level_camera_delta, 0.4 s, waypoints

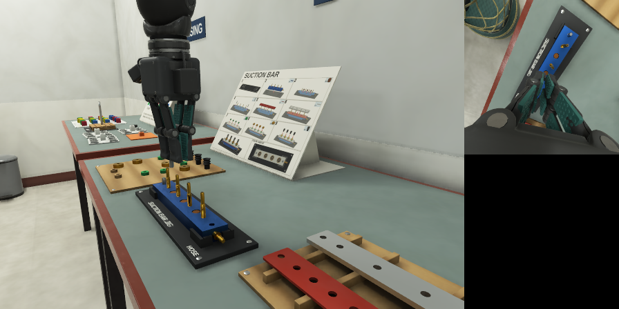R -97 112 504, 0 100 1, 73 0 69, 7. Camera 1019, -1 24 97, 100 2 0

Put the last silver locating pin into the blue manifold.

R559504421499517500493
